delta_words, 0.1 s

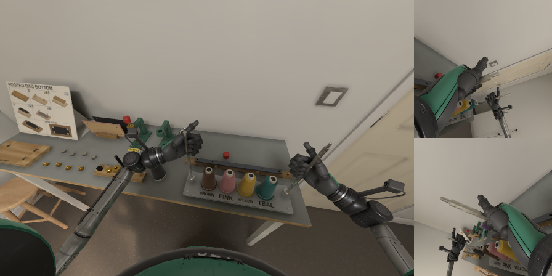R 259 362 251, -97 -19 16, 14 9 99, 0, tips 65 96 79, 22 47 69, 5 47 65, -12 45 61, -29 44 55. L -7 321 291, 94 -18 -30, -33 -14 -93, 0, tips 64 -96 79, 22 -46 67, 5 -47 65, -12 -45 60, -29 -43 55. Base. Head 4 44. Camera 595, 0 71 71, 100 0 0

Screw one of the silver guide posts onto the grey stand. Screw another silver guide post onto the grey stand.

R right 0 tipaway 0t499501501i500501497m500501498r500500499l500501500 L down 2 tipaway 0t500500500i500499497m500499497r500500499l500500499 B500500500
